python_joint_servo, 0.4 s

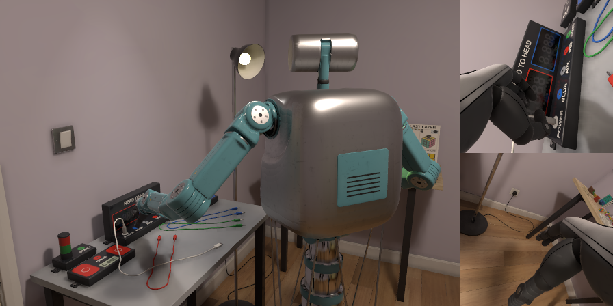R joints -14 38 -7 104 21 -43 20, 367 -360 -12, 0 0 -100, 100 0 0, 96, tips 15 -12 123, 21 106 124, 4 106 125. L joints -21 47 12 94 18 -16 5, 418 558 82, 38 40 -84, -93 16 -34, 10, tips 17 -30 106, 18 -65 107, 6 -44 75. Torso joints 377. Base. Camera -921 712 657, 90 -37 -23, -38 -92 -1
right.servo_j([-0.249, 0.663, -0.114, 1.814, 0.375, -0.755, 0.348])
right.gripper.move(0.096)
right.move_thumb(0.015, -0.012, 0.123)
right.move_index(0.021, 0.106, 0.124)
right.move_middle(0.004, 0.106, 0.125)
left.servo_j([-0.371, 0.812, 0.213, 1.642, 0.318, -0.280, 0.089])
left.gripper.move(0.010)
left.move_thumb(0.017, -0.030, 0.106)
left.move_index(0.018, -0.065, 0.107)
left.move_middle(0.006, -0.044, 0.075)
torso.move(0.377)
base.move(0.000, 0.000, 0.000)

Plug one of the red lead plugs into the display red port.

left.servo_j([-0.382, 0.610, 0.353, 1.784, 0.316, -0.435, 0.197])
left.gripper.move(0.009)
left.move_thumb(0.017, -0.029, 0.107)
left.move_middle(0.006, -0.043, 0.075)
